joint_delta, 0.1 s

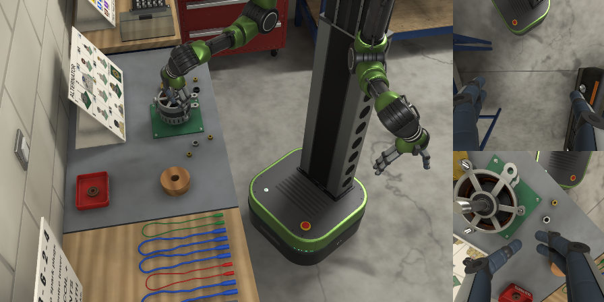R joints -4 4 93 -37 -89 -104, 505 -255 183, -2 3 -100, -27 96 4, 21, tips 0 -19 145, 12 19 146, -12 19 146. L joints 52 -14 124 -42 -106 -101, 198 481 256, 0 0 -100, -81 59 0, 126, tips 0 75 145, 12 -74 147, -12 -74 147. Torso joints 831. Base. Camera 1175 893 1439, -40 -52 -76, -77 63 -3

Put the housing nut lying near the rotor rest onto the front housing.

R441527395505581528503t500498501i500502501m500501501 B500500500
